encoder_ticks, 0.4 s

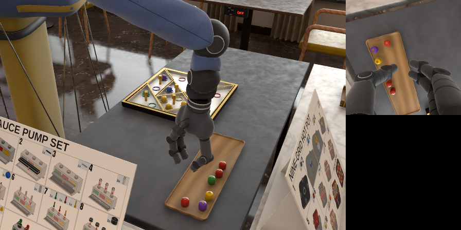R joints 98 73 -126 88 -67 6 -34, 609 -717 98, -10 3 -99, -74 66 9, 27, tips 0 -26 177, 15 24 179, -15 24 178. Torso joints 830. Base. Camera 590 -1496 737, -3 85 -53, 100 5 2
3159,2880,619,3051,1289,2114,1666,27,0,-26,177,15,24,179,-15,24,178,830,0,0,2048

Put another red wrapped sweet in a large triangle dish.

3123,2900,620,2956,1353,2141,1608,28,0,-26,177,15,24,179,-15,24,178,834,0,0,2048
